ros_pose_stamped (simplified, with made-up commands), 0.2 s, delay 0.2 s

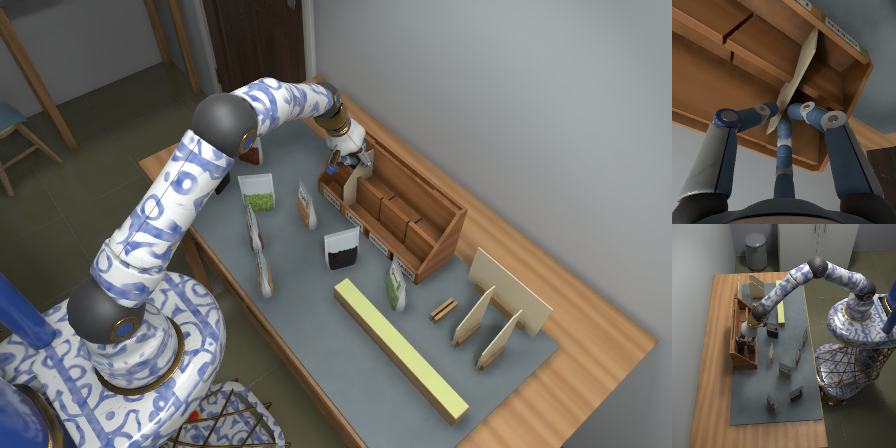R 713 100 175, 41 -5 -91, 8 100 -2, 12, tips 0 -16 146, 10 8 146, -11 7 146. Base. Camera 65 -529 1078, 41 45 -79, 74 -67 0
pose: {position: {x: 0.7126, y: 0.0999, z: 0.1747}, orientation: {x: 0.037, y: 0.977, z: -0.017, w: 0.211}}
gripper: {position: 0.0122}
thumb: {thumb_x: 0.0000, thumb_y: -0.0163, thumb_z: 0.1465}
index: {index_x: 0.0103, index_y: 0.0076, index_z: 0.1460}
middle: {middle_x: -0.0110, middle_y: 0.0072, middle_z: 0.1458}
base: {forward: 0.0000, left: 0.0000, turn_left: 0.000}

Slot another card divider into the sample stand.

pose: {position: {x: 0.6907, y: 0.0543, z: 0.2018}, orientation: {x: 0.037, y: 0.976, z: -0.018, w: 0.214}}
gripper: {position: 0.0312}
thumb: {thumb_x: 0.0000, thumb_y: -0.0239, thumb_z: 0.1463}
index: {index_x: 0.0203, index_y: 0.0122, index_z: 0.1471}
middle: {middle_x: -0.0201, middle_y: 0.0119, middle_z: 0.1468}
base: {forward: -0.0001, left: -0.0001, turn_left: 0.000}
